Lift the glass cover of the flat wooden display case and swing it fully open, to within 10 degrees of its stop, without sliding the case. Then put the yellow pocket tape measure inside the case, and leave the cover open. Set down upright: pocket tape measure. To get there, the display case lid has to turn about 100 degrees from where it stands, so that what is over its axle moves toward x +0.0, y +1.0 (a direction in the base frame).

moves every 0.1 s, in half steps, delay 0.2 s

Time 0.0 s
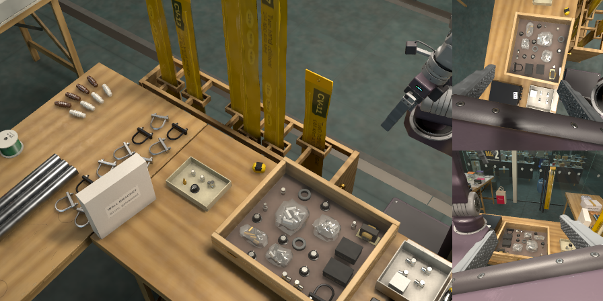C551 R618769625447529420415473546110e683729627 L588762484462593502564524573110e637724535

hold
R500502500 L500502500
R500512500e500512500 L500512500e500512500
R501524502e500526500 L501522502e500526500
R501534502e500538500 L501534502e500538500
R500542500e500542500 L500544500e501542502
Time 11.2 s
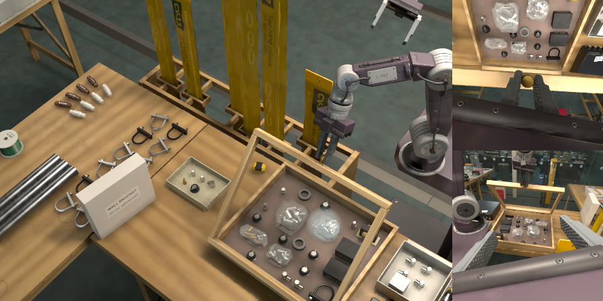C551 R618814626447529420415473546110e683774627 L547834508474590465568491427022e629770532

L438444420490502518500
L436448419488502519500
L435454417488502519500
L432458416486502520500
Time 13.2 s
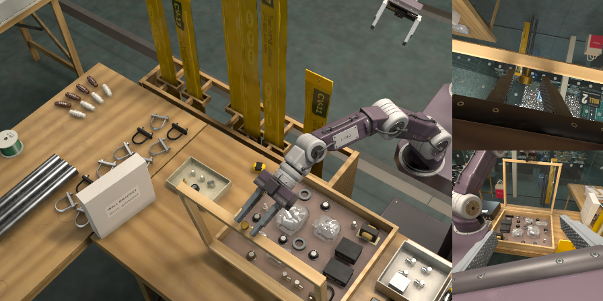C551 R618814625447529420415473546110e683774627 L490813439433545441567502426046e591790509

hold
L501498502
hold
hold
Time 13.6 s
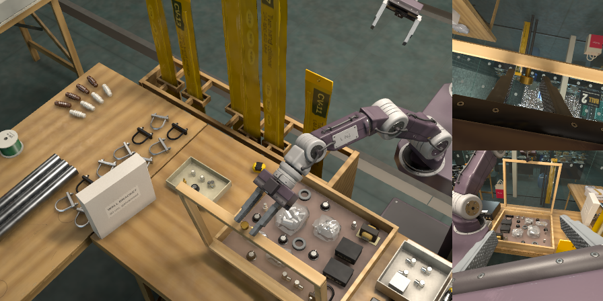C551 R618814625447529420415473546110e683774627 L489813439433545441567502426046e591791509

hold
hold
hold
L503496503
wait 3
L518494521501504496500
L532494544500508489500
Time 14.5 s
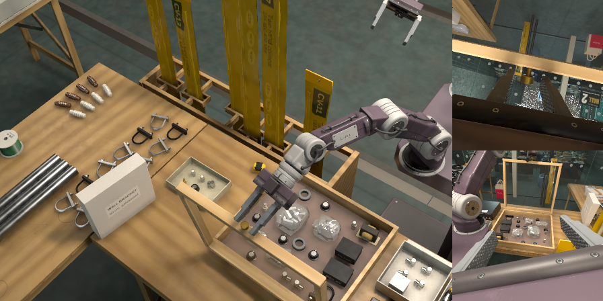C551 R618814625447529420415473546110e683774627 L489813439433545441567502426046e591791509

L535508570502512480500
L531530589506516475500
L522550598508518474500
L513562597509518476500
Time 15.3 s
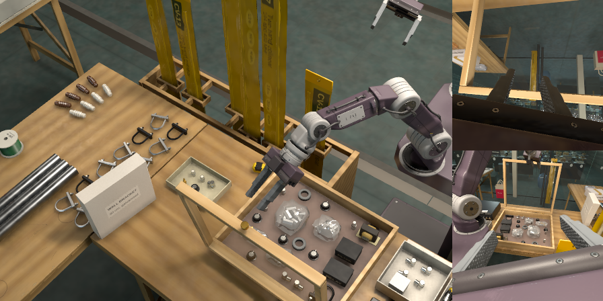C551 R618814625447529420415473546110e683774627 L497827471437565457550492414046e600780521

L508566595507516483500
L508566595507516483503
L510564594507518485500
L511564593507518485505
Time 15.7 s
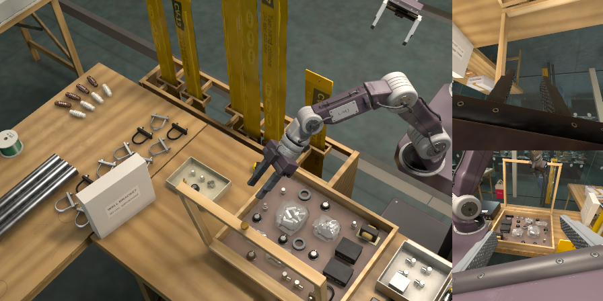C551 R618814625447529420415473546110e683774627 L498842491441574468538490408046e599780526

L513564593507516485500
L514564595505516485500
L516562594505516485500
L518560593506516487504
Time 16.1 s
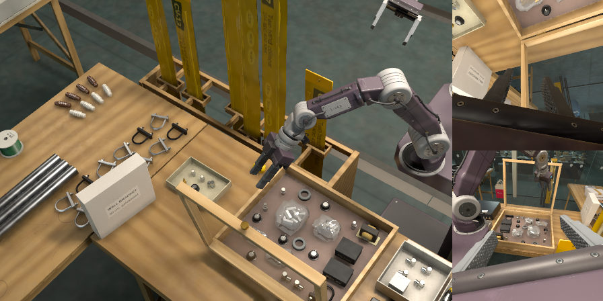C551 R618814625447529420415473546110e683774627 L499856511447582478525490404051e596782531

L520560593506516487500
L520560593506518487500
L522562592506518487500
L522560592504518488503
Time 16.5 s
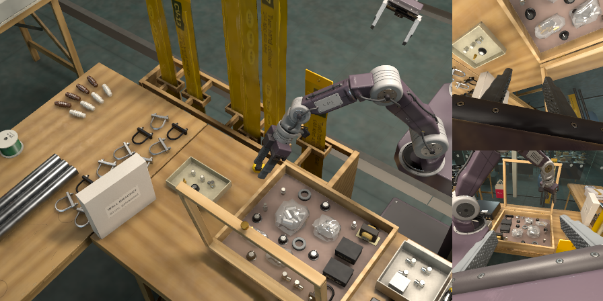C551 R618814625447529420415473546110e683774627 L503869531453587486513491401055e592785536

L522560592505516490500
L521562590505516490500
L520566588505518490500
L519568584505518490500
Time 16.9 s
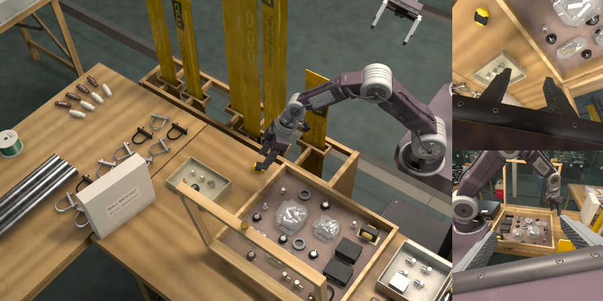C551 R618814625447529420415473546110e683774627 L507883551459591494500494400058e588790544

L516572581506518492500
L512574576506518494500
L506580566507518495500
L500580555505516496500
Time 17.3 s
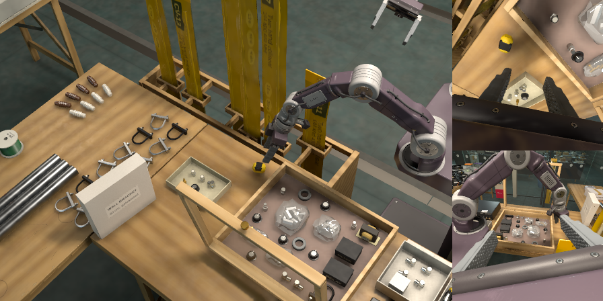C551 R618814625447529420415473546110e683774627 L510899569466594501487497401058e582799552

L496568537504512499500
L495550521503508501500
L498524507503506501500
hold
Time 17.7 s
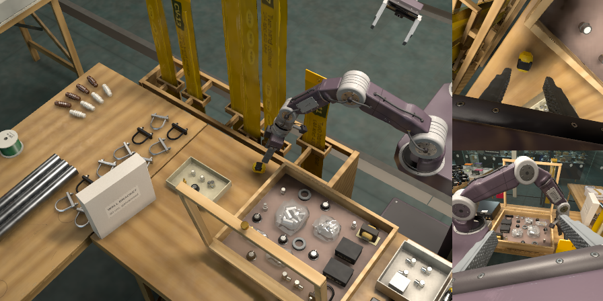C551 R618814625447529420415473546110e683774627 L510915579469595507477499403058e576810557

L501498497
hold
L500502500
L496518499500498500500
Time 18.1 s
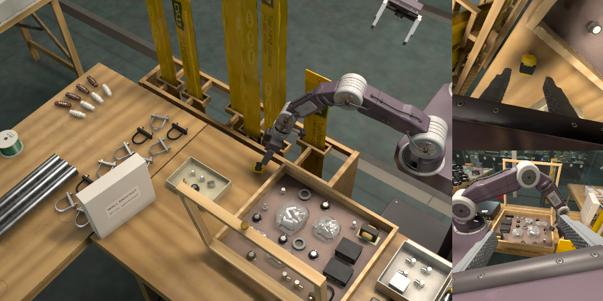C551 R618814625447529420415473546110e683774627 L509917580469595508475500403058e576811556

L490536501
L484550501500496500500
L482556502501496502500
L482556502501496502500
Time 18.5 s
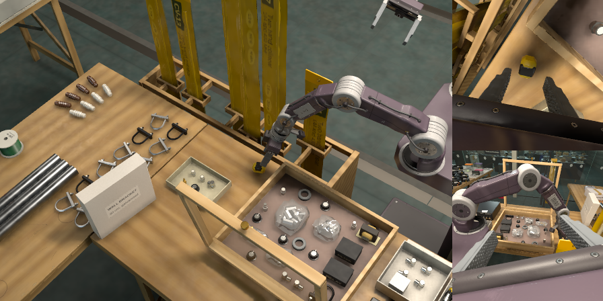C551 R618814625447529420415473546110e683774627 L508922580469595508476500403058e573818557

L484552503
L488544502
L490534501
L494518502
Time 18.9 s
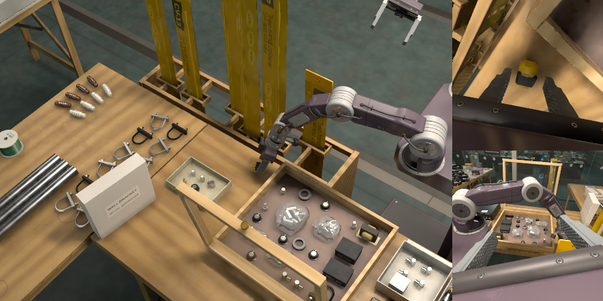C551 R618814625447529420415473546110e683774627 L504935581469595507478500402058e570830558

hold
hold
L502496499500500500460
L502498499500500500460
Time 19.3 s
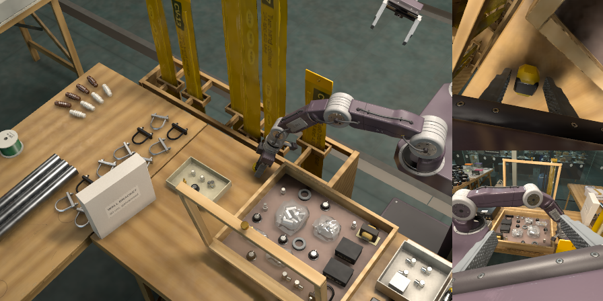C551 R618814625447529420415473546110e683774627 L502938581468595507478500402058e570833558

L502498499500500500460
L502498499500500500463
hold
hold
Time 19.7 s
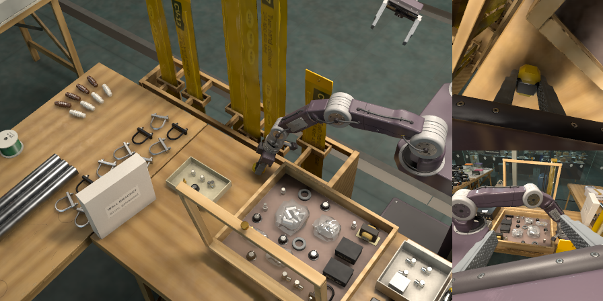C551 R618814625447529420415473546110e683774627 L502938581468595507478500402033e570833558

hold
hold
L501498497
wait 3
L501476497
L502450495500502500500
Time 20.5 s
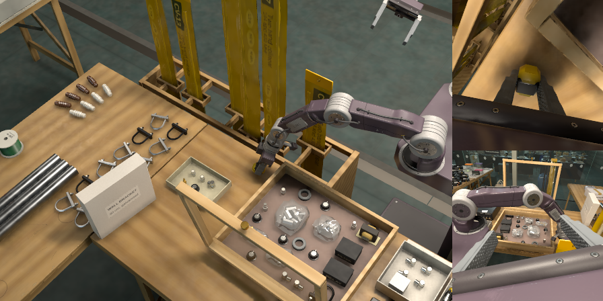C551 R618814625447529420415473546110e683774627 L502938581468595507478500402033e570833558

L507424485500508500500
L514412472500516500500
L519418451500522500500
L524436435500526500500
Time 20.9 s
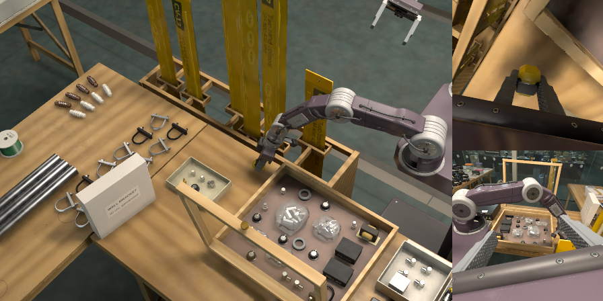C551 R618814625447529420415473546110e683774627 L503927579468594509474500403033e572819555

L526458428499526498500
L525474426499526498500
L527488425499524498500
L527496425500524500500
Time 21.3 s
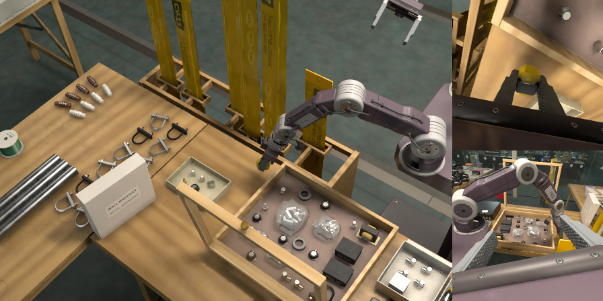C551 R618814625447529420415473546110e683774627 L508915566470594514457500410033e574807544

L528504422498524501500
L529510424498522501500
L524514435500516500500
L519514451499512498500
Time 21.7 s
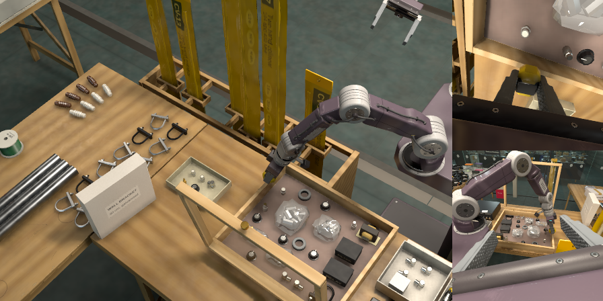C551 R618814625447529420415473546110e683774627 L513915549473594519442500419033e575804533

L512508473
L506502492498502501500
L504498499
hold
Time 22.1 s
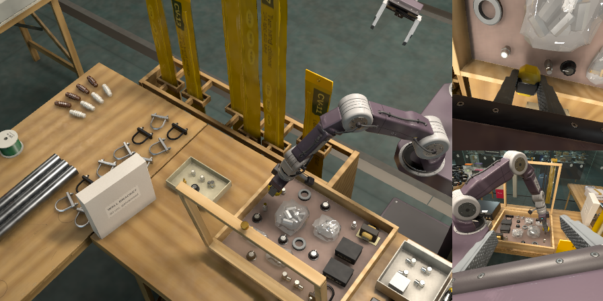C551 R618814625447529420415473546110e683774627 L516918541475594521436500423033e575805529

L502500499
L501518502
L501538504
L499552504
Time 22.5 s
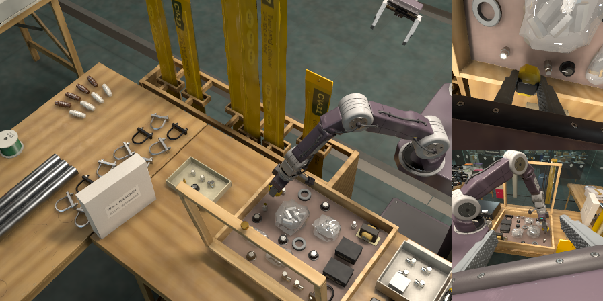C551 R618814625447529420415473546110e683774627 L516918541475594521436500423033e574806529

L499556504
L501548504
L503536501
L502528499
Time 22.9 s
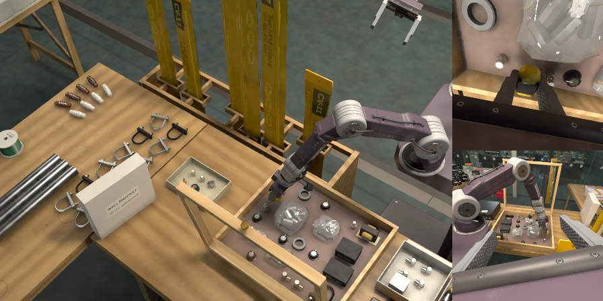C551 R618814625447529420415473546110e683774627 L516930542475595521436500423033e570815529

L502522499
L502512499
hold
hold
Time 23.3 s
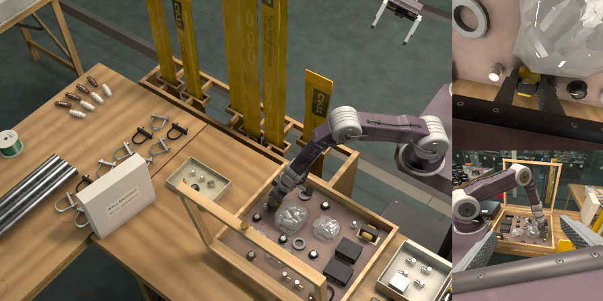C551 R618814625447529420415473546110e683774627 L516936541475595521436500423033e568819529

hold
L503500501500500500510
hold
hold
hold
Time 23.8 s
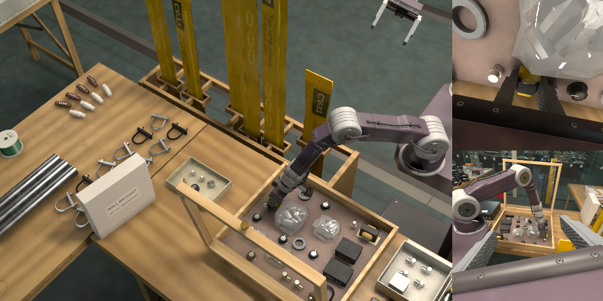C551 R618814625447529420415473546110e683774627 L516936542475595521436500423043e568819529

L502498499
hold
L502488499
L502472499
L504450499
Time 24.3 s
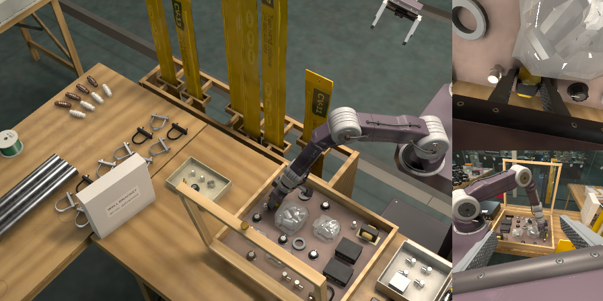C551 R618814625447529420415473546110e683774627 L516936542475595521436500423043e568818529

L506428498
L509412495500500500506
L512404492
L514404491501500497536
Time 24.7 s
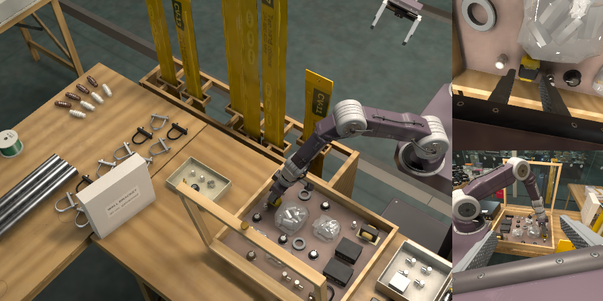C551 R618814625447529420415473546110e683774627 L516922541474594521436499423045e573807529

L516406490
L517418488500500500515
L515436488
L510458492
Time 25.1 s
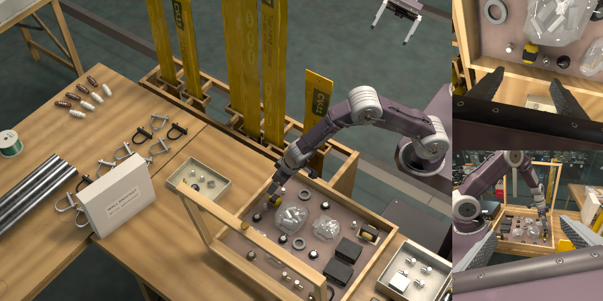C551 R618814625447529420415473546110e683774627 L519903539474594521436500423094e582794528

L506480498
hold
L502500499
hold
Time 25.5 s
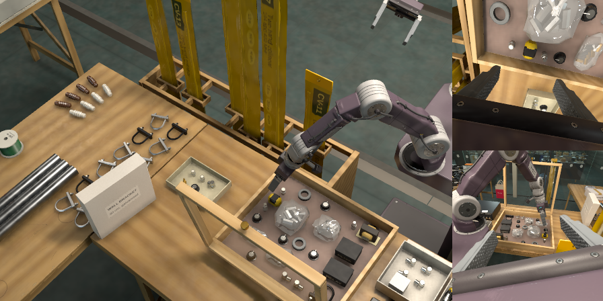C551 R618814625447529420415473546110e683774627 L520897538474594521436500423094e585791528

hold
hold
hold
hold
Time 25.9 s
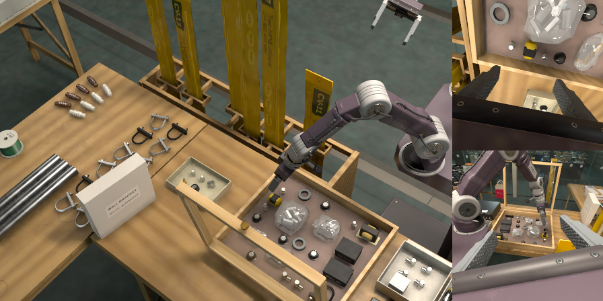C551 R618814625447529420415473546110e683774627 L520898538474594521436500423094e585791528

hold
hold
hold
hold
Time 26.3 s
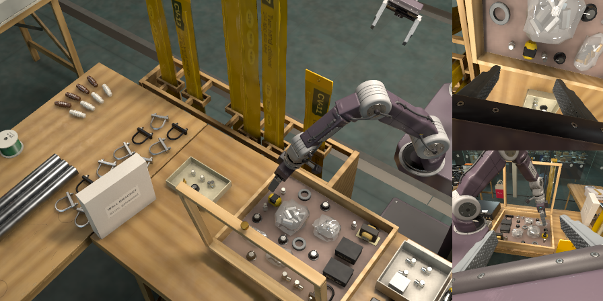C551 R618814625447529420415473546110e683774627 L520898538474594521436500423094e585791528

done
